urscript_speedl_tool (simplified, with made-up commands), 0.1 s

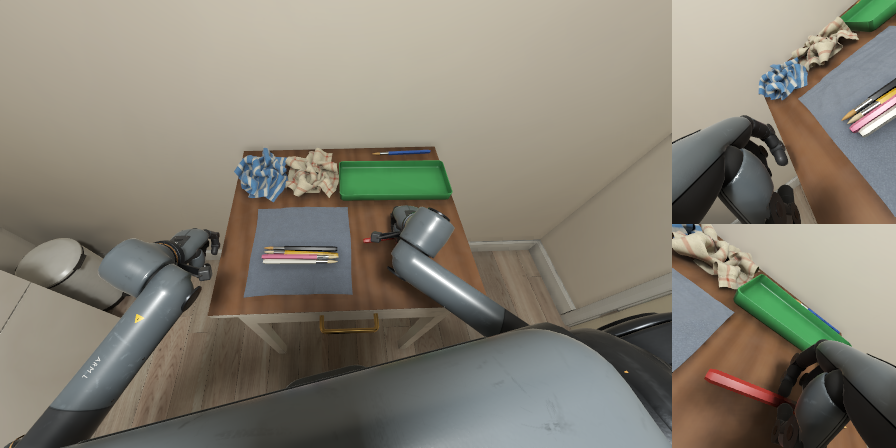R 159 605 364, 1 100 0, 9 0 100, 0, tips 17 33 107, 25 56 109, 6 44 65, -13 42 58. L -294 577 279, -1 100 0, 4 0 -100, 12, tips 18 -27 107, 26 -66 109, 6 -44 75, -13 -40 66. Base. Head -13 56. Camera 1438, 0 83 55, 100 0 0

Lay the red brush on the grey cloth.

right: speedl(in_tool([0.030, -0.012, -0.001, 0.00, 0.00, 0.00]), a=5)
right: rq_move(255)
right: set_thumb([0.000, 0.000, 0.000])
right: set_index([0.000, 0.000, 0.000])
right: set_middle([0.000, 0.000, 0.000])
right: set_ring([0.000, 0.000, 0.000])
left: speedl(in_tool([0.000, 0.000, 0.000, 0.00, 0.00, 0.00]), a=5)
left: rq_move(224)
left: set_thumb([0.000, 0.000, 0.000])
left: set_index([0.000, 0.000, 0.000])
left: set_middle([0.000, 0.000, 0.000])
left: set_ring([0.000, 0.000, 0.000])
set_base([0.000, 0.000, 0.00])
set_head([0.00, 0.00])
